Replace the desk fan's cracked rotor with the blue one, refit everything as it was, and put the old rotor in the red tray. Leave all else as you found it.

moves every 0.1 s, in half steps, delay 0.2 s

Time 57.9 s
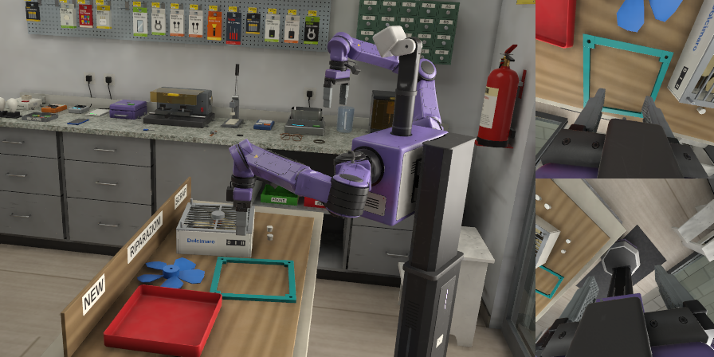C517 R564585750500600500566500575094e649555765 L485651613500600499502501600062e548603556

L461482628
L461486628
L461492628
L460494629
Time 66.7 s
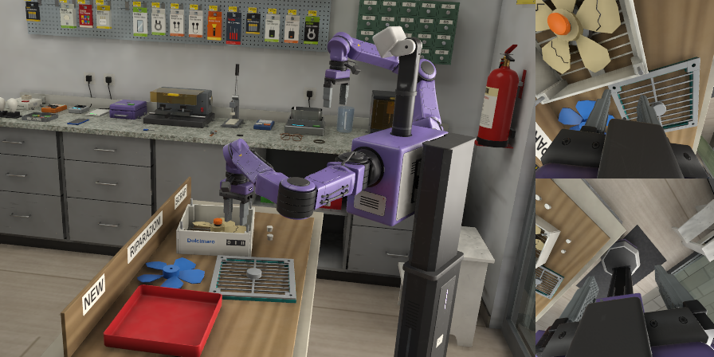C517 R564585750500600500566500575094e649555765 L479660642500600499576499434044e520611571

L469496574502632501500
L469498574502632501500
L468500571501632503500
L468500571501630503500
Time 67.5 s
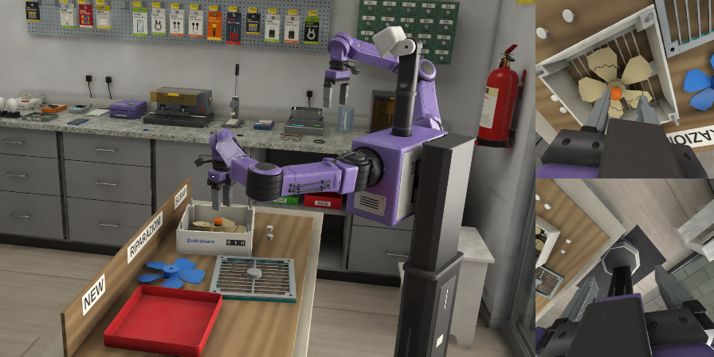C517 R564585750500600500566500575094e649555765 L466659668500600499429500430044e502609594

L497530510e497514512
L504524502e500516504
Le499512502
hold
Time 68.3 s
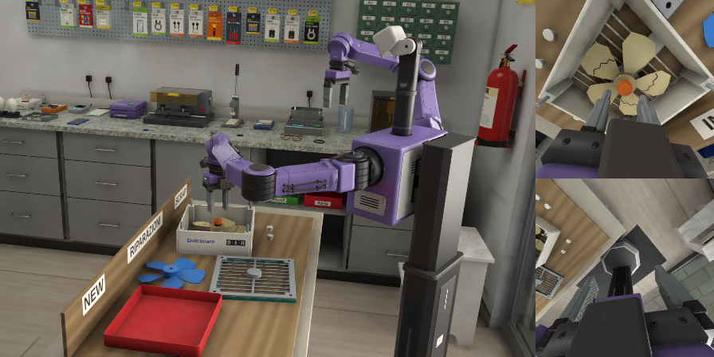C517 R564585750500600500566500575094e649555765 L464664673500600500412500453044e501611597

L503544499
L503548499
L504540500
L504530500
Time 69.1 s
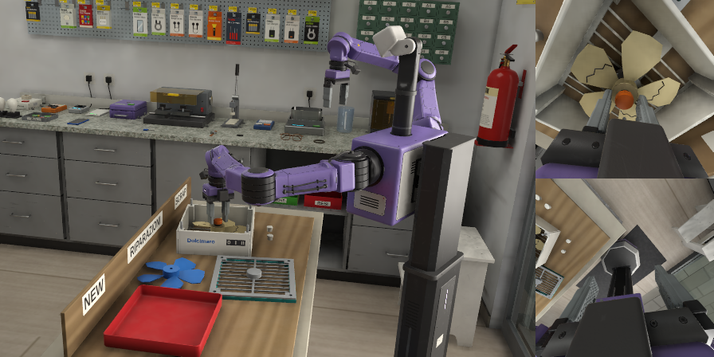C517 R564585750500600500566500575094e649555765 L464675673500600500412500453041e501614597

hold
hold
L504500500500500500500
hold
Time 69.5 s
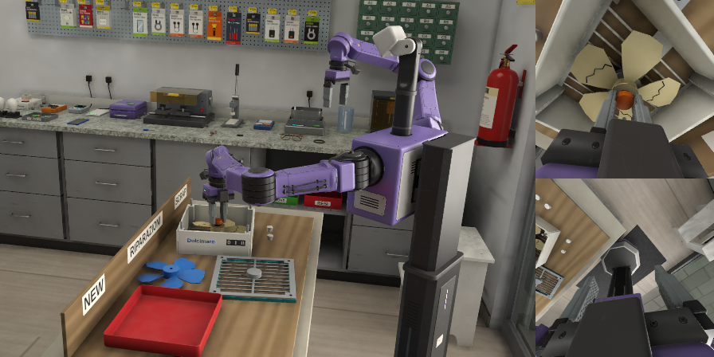C517 R564585750500600500566500575094e649555765 L464675673500600500412500453028e501614597

hold
L504500500500456500500
L504500500500412500500
L504500500500380500500
L504498500500374500500
L504498500500372500500e498498504
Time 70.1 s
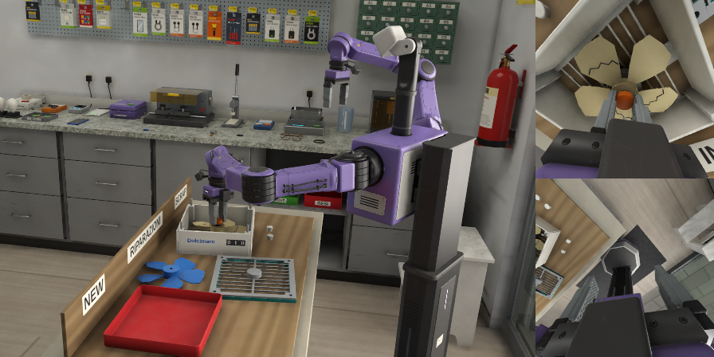C517 R564585750500600500566500575094e649555765 L464675673500600500439500420028e501613597

L504498500500374500500
L504498500500374500500
L504498500500374500500e499498506
L504498502500374500500
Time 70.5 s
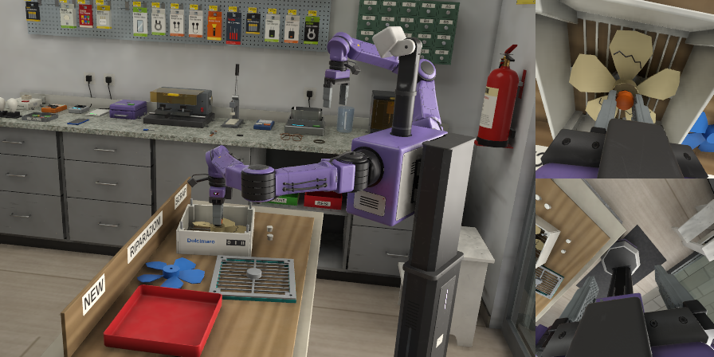C517 R564585750500600500566500575094e649555765 L464675672500600500515500401028e501611597

L504498502500374500500
L504498502500374500500e496498505
L504496502500374500500
L504496502500374500500
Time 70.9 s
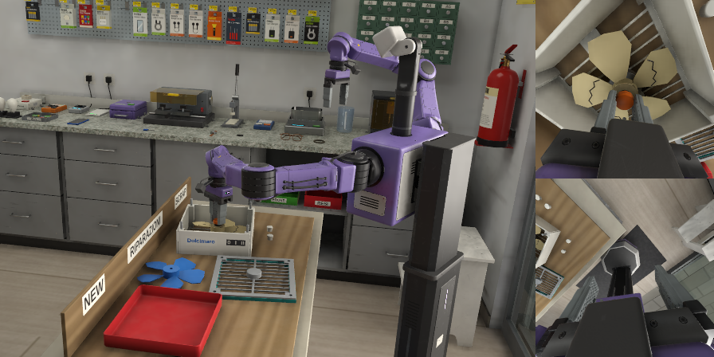C517 R564585750500600500566500575094e649555765 L464675672500600500581500441028e501610597

L504496502500374500500e496500503
L504496502499374502500
L504496502500374500500
L504496502500374500500
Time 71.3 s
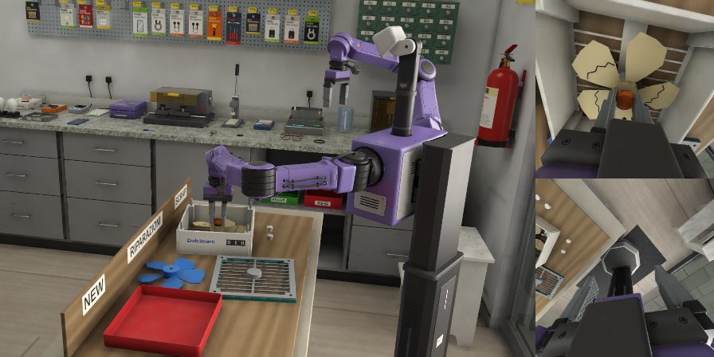C517 R564585750500600500566500575094e649554765 L464675672500600500599500517028e501609597

L504496502502374501500
L504496502502374501500e498498504
L504496502502374501500
L504496502500374500500
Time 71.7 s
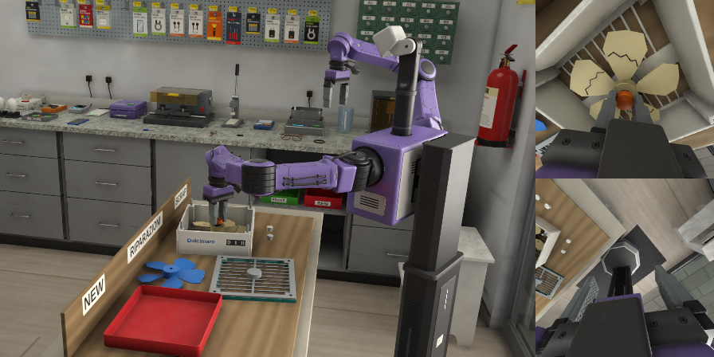C517 R564585750500600500566500575094e649555765 L464675672500600500557500582028e501607597

L504496502500374500500
L504496502499374502500e498498504
L502496501499380502500
L502496501500418500500
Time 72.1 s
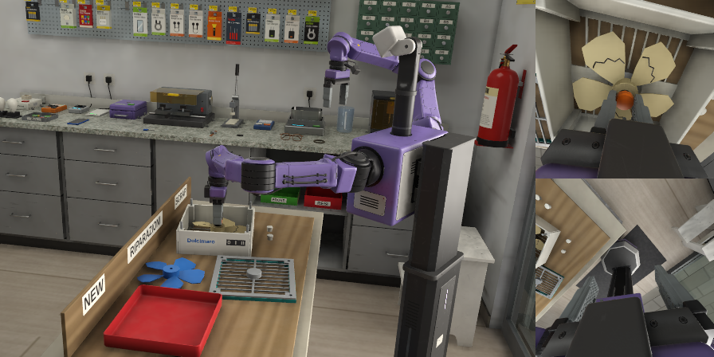C517 R564585750500600500566500575094e649554765 L464675673500600500481500598028e501606597

L502496501500460500500
hold
hold
hold
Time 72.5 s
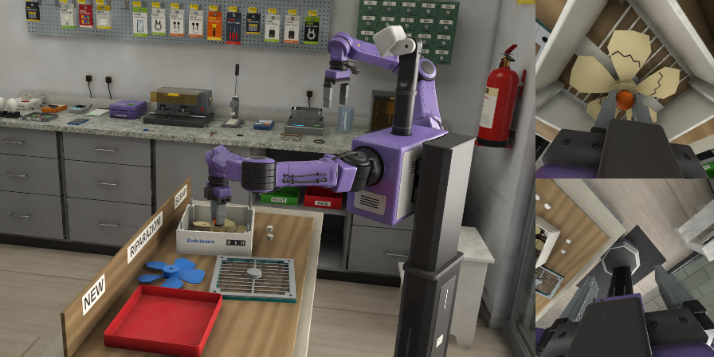C517 R564585750500600500566500575094e649554765 L464675673500600500447500585028e501606598

L504496502499500502513
hold
hold
hold
L504502497500524500500
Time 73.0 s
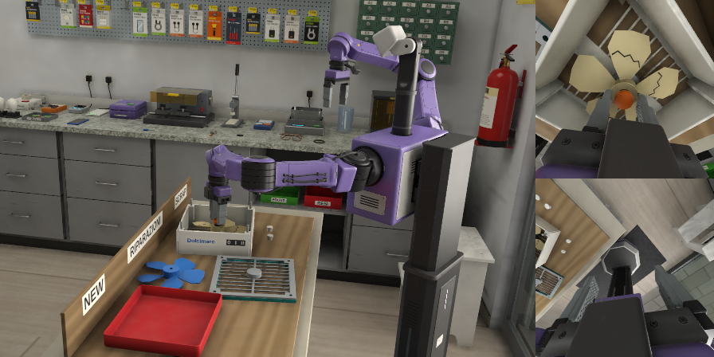C517 R564585750500600500566500575094e649554765 L464674673500600500447500585041e501605598

L504502497500566500500
L504500500500602500500
L504500500500620500500e497518501
L504500500500624500500
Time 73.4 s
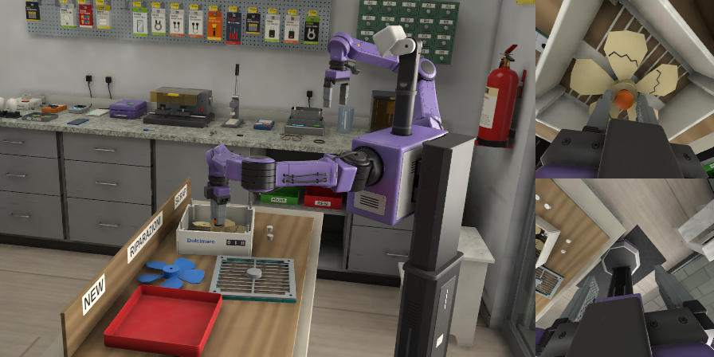C517 R564585750500600500566500575094e649554765 L464674673500600500469500595041e501606597

L504502500500624500500
L504500500500624500500
L504500500498624499500
L504500500498624499500e497512505
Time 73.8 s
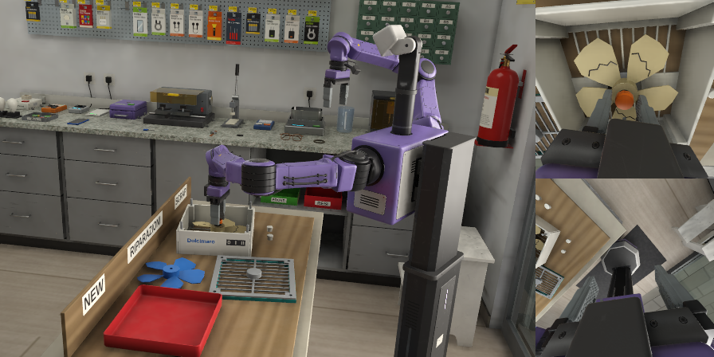C517 R564585750500600500566500575094e649554765 L464674673500600500544500590041e501607597

L504500502500624500500
L504500502500624500500
L503500499500624500500
L504500500499624502500e496514503
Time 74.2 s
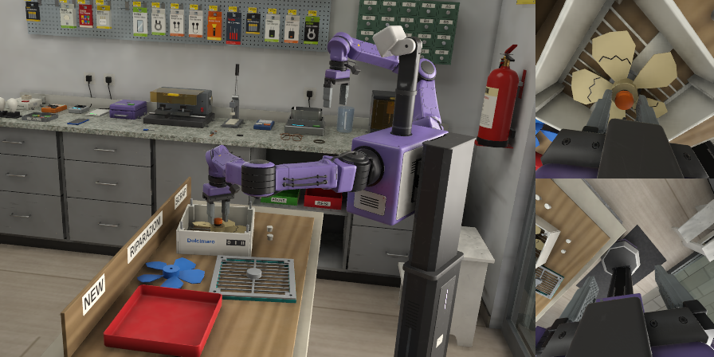C517 R564585750500600500566500575094e649555765 L464674673500600500595500532041e501609597

L504500500499624502500
L504500500500624500500
L504500500500624500500
Re466490488 L504500502500624500500e498514504
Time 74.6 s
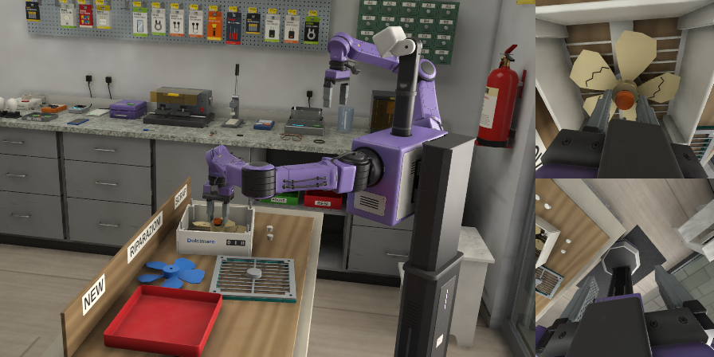C517 R564585750500600500566500575094e649555765 L464674673500600500590500456041e501610597

L504500502500624500500
L504500500500624500500
L504500500500624500500
L504500500499624502500
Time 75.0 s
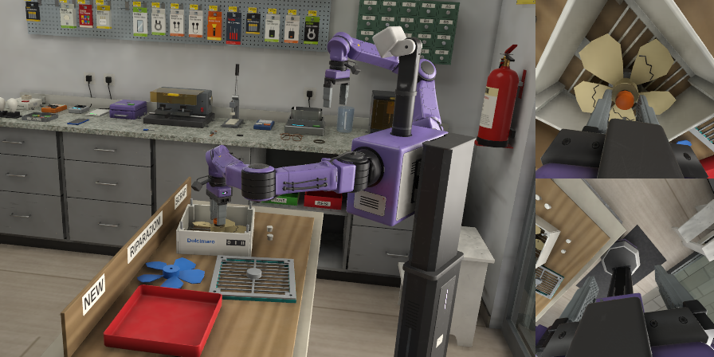C517 R564585750500600500566500575094e649555765 L464675673500600500532500405041e501611597

L504500500499624502500e499514506
L504500502500626500500
L503502499500624500500
L502502501500600500500
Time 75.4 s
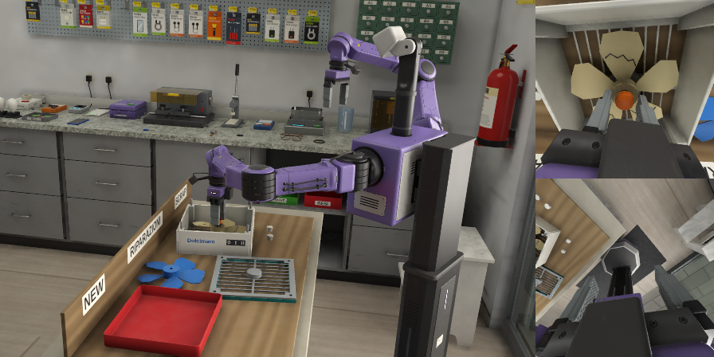C517 R564585750500600500566500575094e649554765 L464674673500600500456500410041e501613597

L503500499500558500500
L504498500500524500500
hold
L504500502500500500460
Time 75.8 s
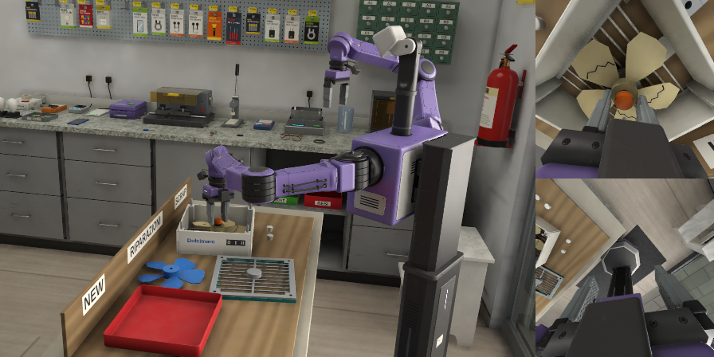C517 R564585750500600500566500575094e649554765 L464675672500600500415500447041e501613597

hold
hold
hold
hold
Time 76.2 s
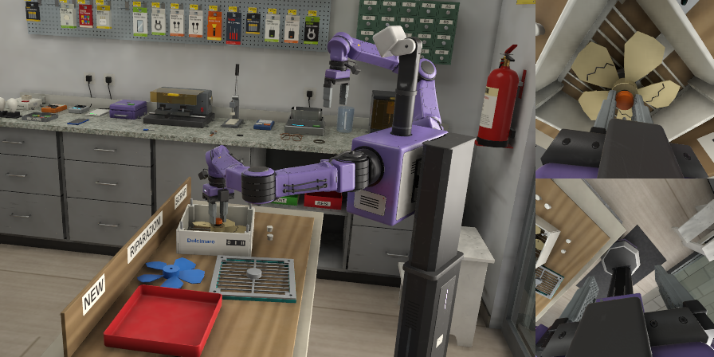C517 R564585750500600500566500575094e649554765 L464675673500600500415500447028e501613597

hold
L504500500500456500500
L504500500500412500500e498502504
L504500500500380500500
L504498500500376500500
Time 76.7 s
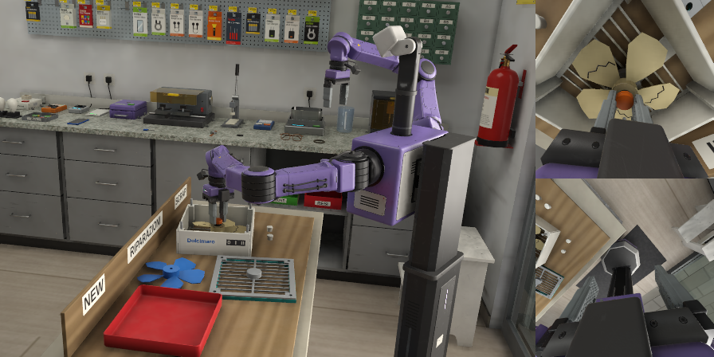C517 R564585750500600500566500575094e649555765 L464675673500600500430500429028e501613597

L504498502500374500500
L504498502500374500500e499500506
L504498502502374501500
L504498502502374501500
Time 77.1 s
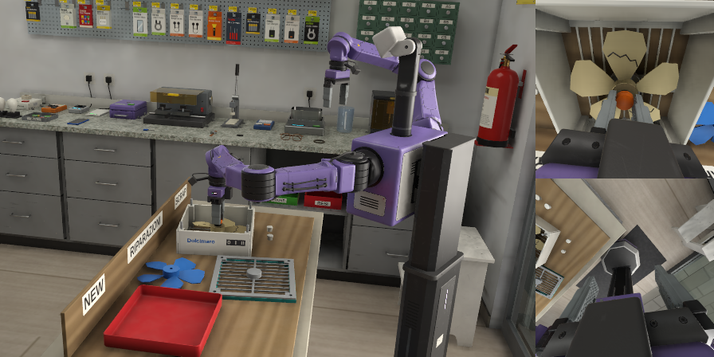C517 R564585750500600500566500575094e649555765 L464675672500600500501500400028e501611597

L504498502500374500500
L504498502500374500500e496498503
L504498502502374501500
L504496502501374503500
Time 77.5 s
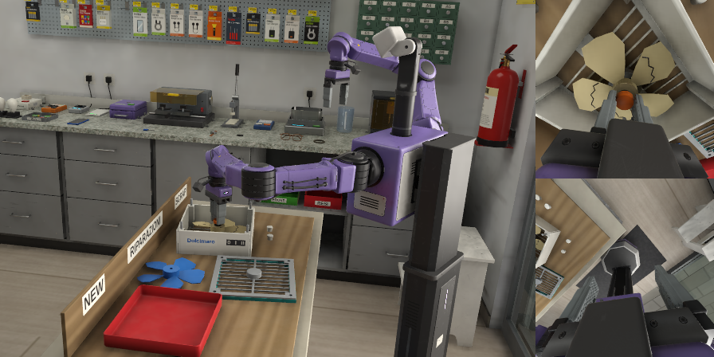C517 R564585750500600500566500575094e649555765 L464675672500600500572500431028e501610597

L504496502499374502500
L504496502499374502500e499498506
L504496502502374501500
L504496502502374501500
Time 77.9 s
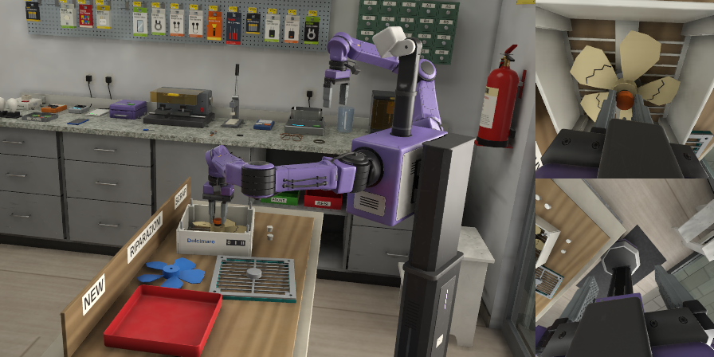C517 R564585750500600500566500575094e649555765 L464674672500600500600500503028e501609597

L504496502501374503500
L504496502499374502500e497498505
L504496502500374500500
L504496502500374500500
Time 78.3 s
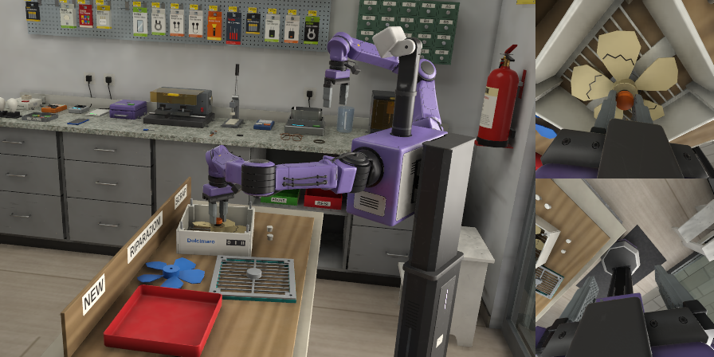C517 R564585750500600500566500575094e649555765 L464674672500600500568500574028e501607597

L504496502499374502500e498498504
L504496502499374502500
L504496502500374500500
L504496502500380500500
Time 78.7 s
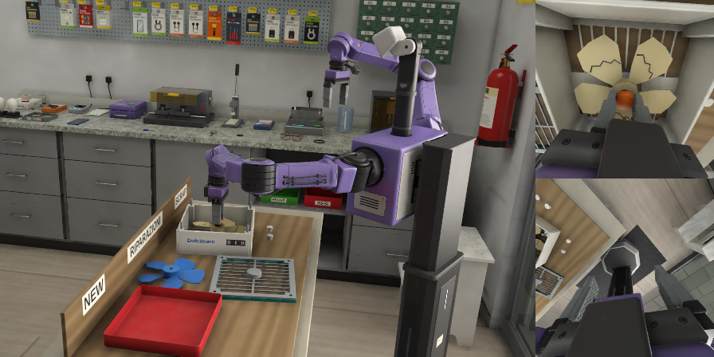C517 R564585750500600500566500575094e649555765 L464674672500600500495500600028e501607597

L504496502500418500500
L504496502499460502500
hold
hold
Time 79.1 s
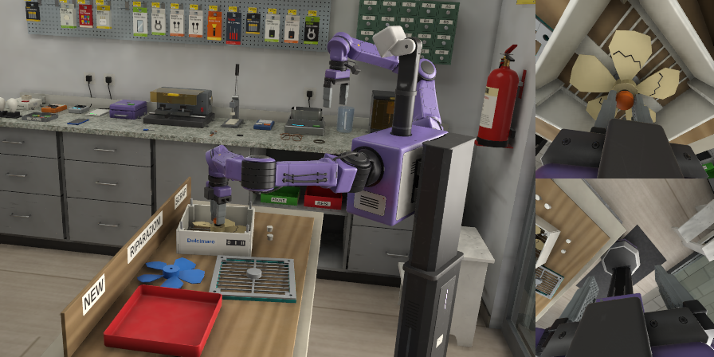C517 R564585750500600500566500575094e649555765 L464674673500600500443500582028e501605598

hold
L504496502500500500513
hold
hold
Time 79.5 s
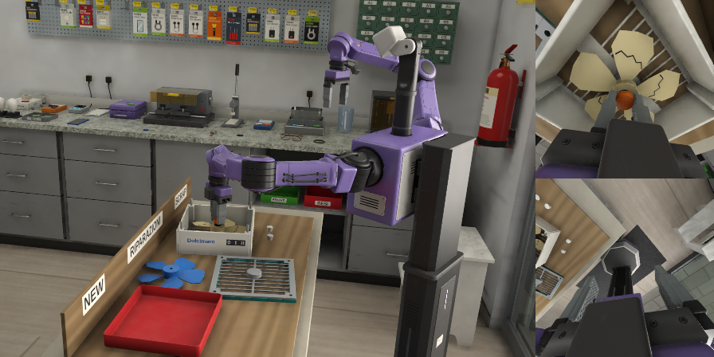C517 R564585750500600500566500575094e649555765 L464674673500600500442500581042e501605598

hold
L504502497500508500500
L504502497500544500500e497516501
L504500500500586500500
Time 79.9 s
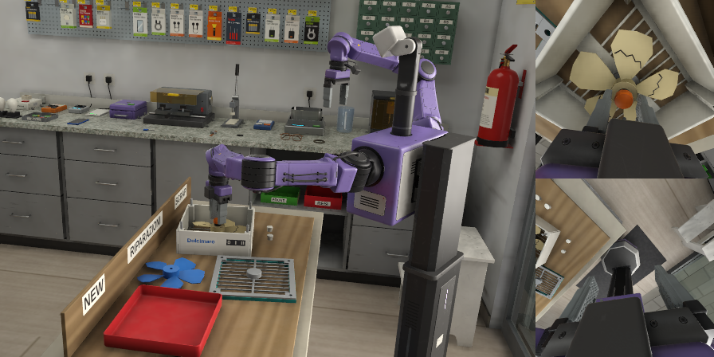C517 R564585750500600500566500575094e649555765 L464674673500600500443500582041e501605598

L504500500500614500500
L504500500500622500500
L504500500500624500500
L504500500500624500500e498514504
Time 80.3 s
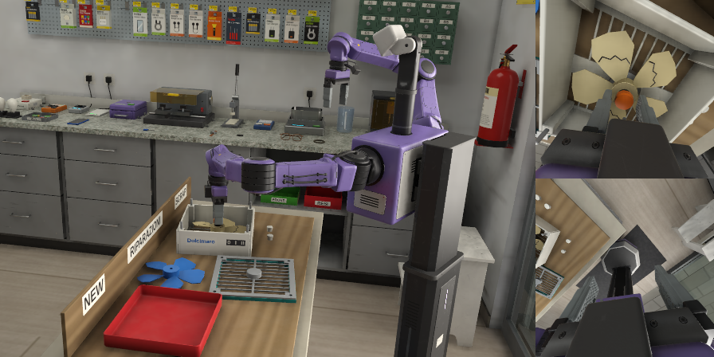C517 R564585750500600500566500575094e649554765 L464674673500600500501500600041e501606597

L504502500500624500500
L504502500499624502500
L504500500499624502500
L504500500499624502500e496514505
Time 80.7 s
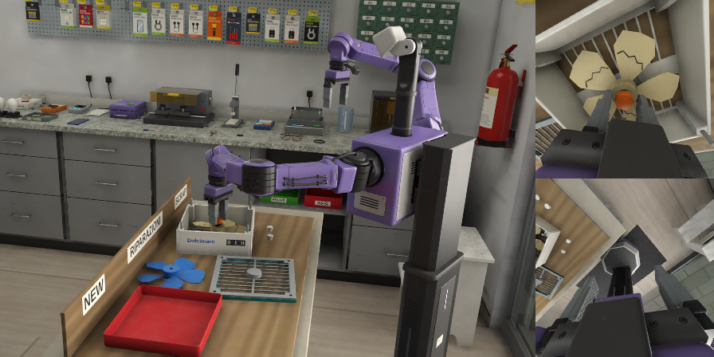C517 R564585750500600500566500575094e649555765 L464674673500600500571500570041e501608597

L504500500498624499500
L504500500498624499500
L504500502500624500500
Re468492489 L504500502500624500500e498514504
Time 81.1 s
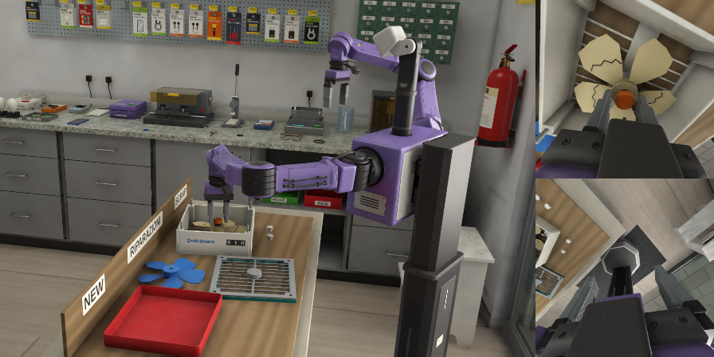C517 R564585750500600500566500575094e649554765 L464674672500600500600500500041e501609597

L504500502500624500500
L504500500500624500500
L503500499500626500500
L503500499499624502500
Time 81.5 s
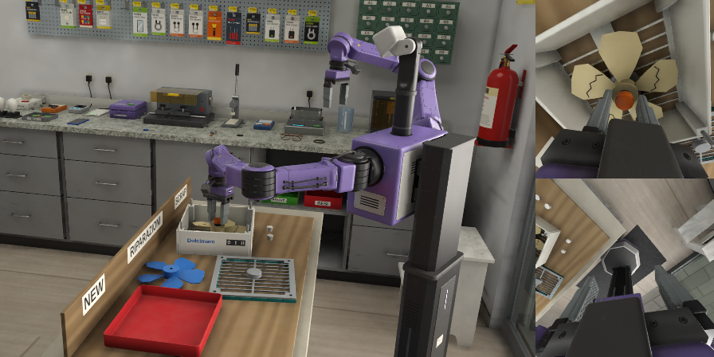C517 R564585750500600500566500575094e649554765 L464674673500600500570500429041e501611597

L504500500499624502500e500514504
L504500500500624500500
L504500500500624500500
L502500501500624500500
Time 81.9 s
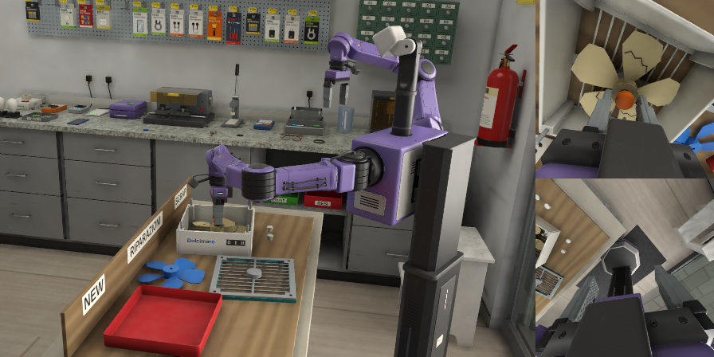C517 R564585750500600500566500575094e649555765 L464674673500600500499500400041e501612597

L504500502500624500500
L504500500500618500500e500516504
L504500500500582500500
hold
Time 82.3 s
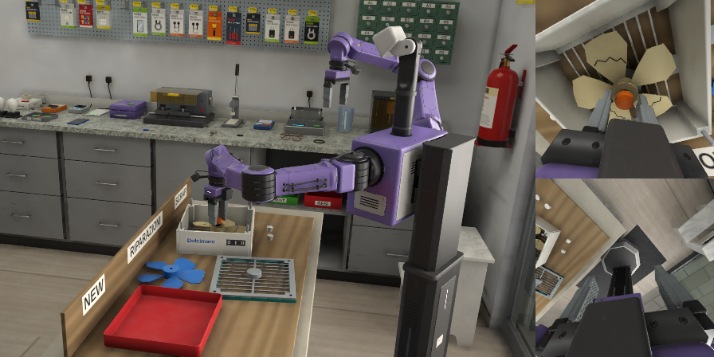C517 R564585750500600500566500575094e649555765 L464674673500600500430500429041e501613597

hold
L504500500500500500460
hold
hold
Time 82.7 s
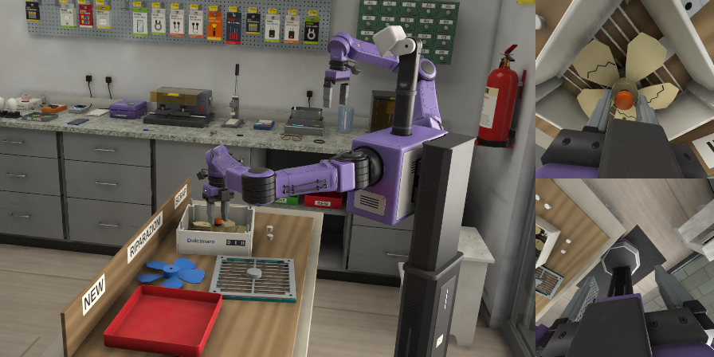C517 R564585750500600500566500575094e649554765 L464674672500600500418500442033e501614596

hold
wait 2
L504500502499456502500
L504500502500412500500
L504500502500382500500
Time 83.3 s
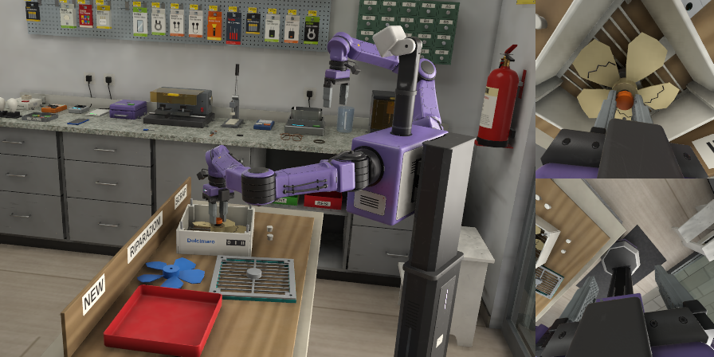C517 R564585750500600500566500575094e649554765 L464674673500600500422500437028e501613596

L504498500500376500500
L504498500500374500500e498498504
L504498500500374500500
L504498500500374500500
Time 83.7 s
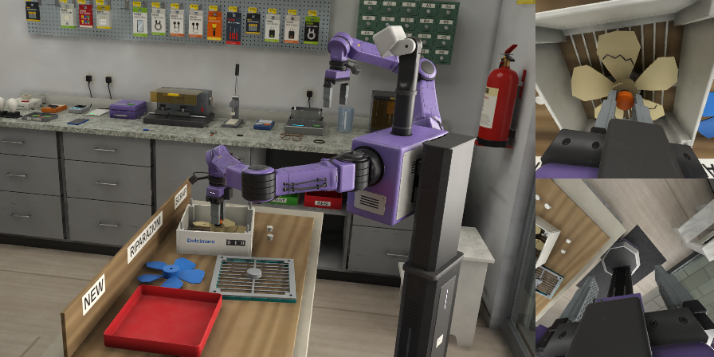C517 R564585750500600500566500575094e649554765 L464674673500600500488500401028e501612597

L504498502500374500500
L504498502500374500500e496498505
L504498502500374500500
L504498502500374500500
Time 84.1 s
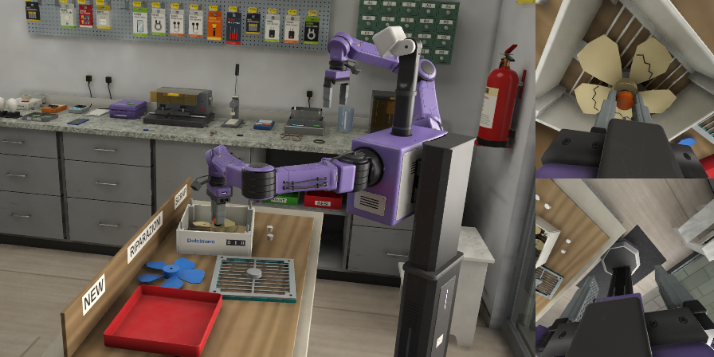C517 R564585750500600500566500575094e649555765 L464674672500600500562500422028e501610597

L504496502500374500500e496498503
L504496502499374502500
L504496502499374502500
L504496502500374500500
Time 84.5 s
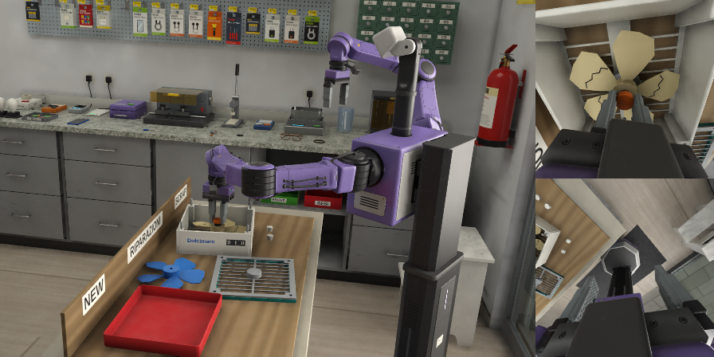C517 R564585750500600500566500575094e649554765 L464674672500600500599500489028e501609597

L504496502502374501500e499498502
L504496502501374503500
L504496502501374503500
L504496502500374500500e498498504
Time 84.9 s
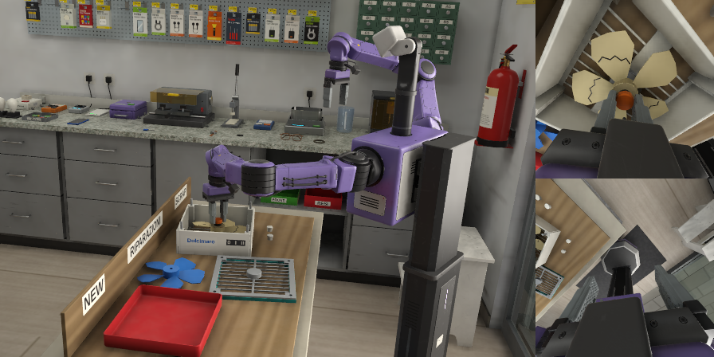C517 R564585750500600500566500575094e649555765 L464674672500600500577500564028e501608597

L504496502500374500500
L504496502500374500500
L504496502499374502500
L504496502499374502500e499500502
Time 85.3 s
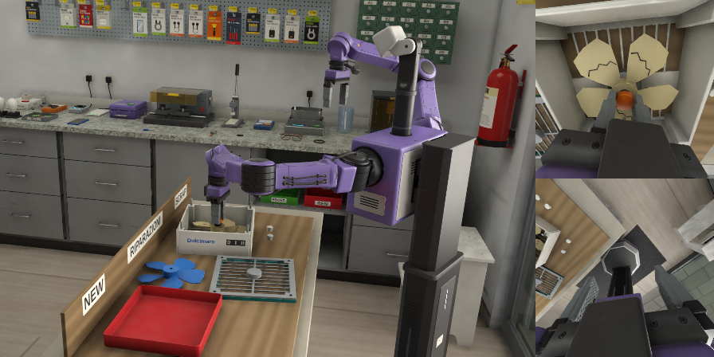C517 R564585750500600500566500575094e649554765 L464674672500600500509500600028e501607597

L504496502499380502500
L504496502502418501500
L504496502502460501500
hold
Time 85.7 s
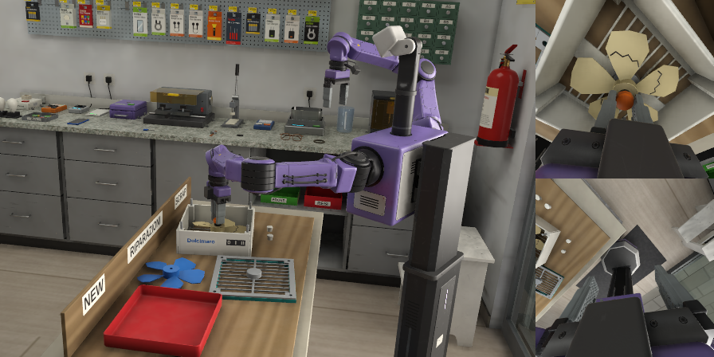C517 R564585750500600500566500575094e649554765 L464674673500600500441500581028e501606597

hold
hold
L504496502500500500513
hold
L504498500
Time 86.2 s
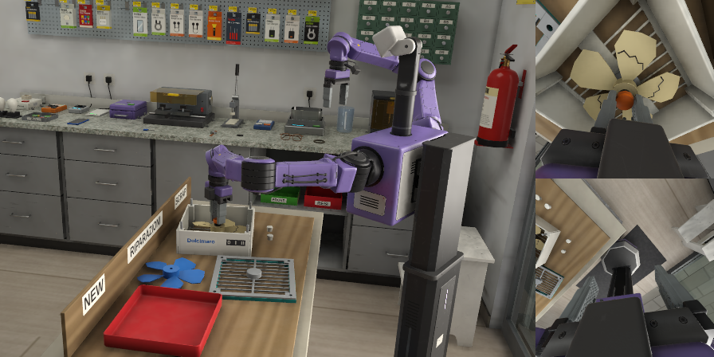C517 R564585750500600500566500575094e649554765 L464674673500600500437500578028e501605598

hold
L504502497499524502500
L504500500500566500500
L504500500500602500500
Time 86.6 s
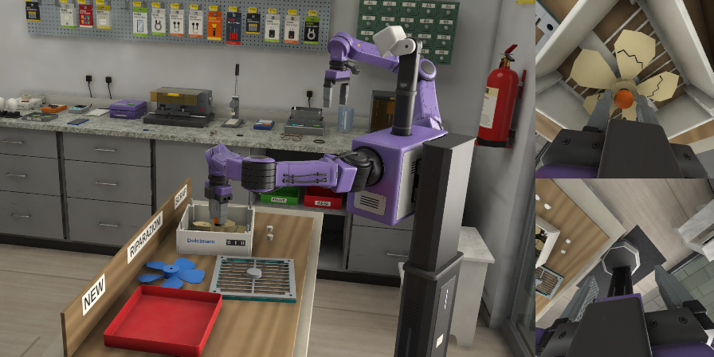C517 R564585750500600500566500575094e649554765 L464674673500600500438500578041e501605597

L504500500500620500500
L504502500500624500500e497518501
L504500500500624500500
L503500499500624500500
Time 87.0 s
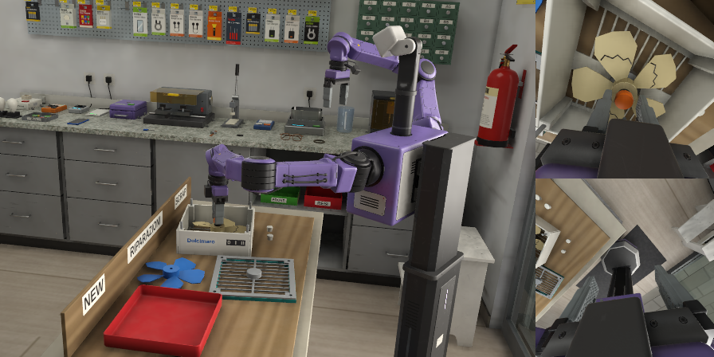C517 R564585750500600500566500575094e649554765 L464674673500600500495500600041e501606597

L503500499500624500500
L504500500499624502500
L504500502499624502500e498512504
L504500502500624500500
